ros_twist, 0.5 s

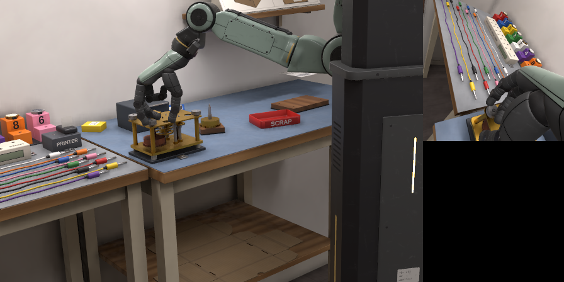R 269 441 117, -1 -3 -100, 29 96 -4, 32, tips 20 28 148, 33 91 151, 7 66 144, -13 48 80. Base. Camera -1269 536 510, 95 -13 -29, -15 -99 -4

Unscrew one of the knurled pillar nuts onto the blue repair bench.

twist: {linear: {x: -0.001, y: 0.001, z: -0.001}, angular: {x: -0.01, y: 0.00, z: -1.19}}
gripper: {position: 0.045}
thumb: {thumb_x: 0.000, thumb_y: 0.000, thumb_z: 0.000}
index: {index_x: -0.002, index_y: -0.008, index_z: -0.001}
middle: {middle_x: 0.002, middle_y: -0.030, middle_z: 0.000}
ring: {ring_x: 0.000, ring_y: 0.000, ring_z: 0.000}
cmd_vel: {linear: {x: 0.000, y: 0.000}, angular: {z: 0.003}}
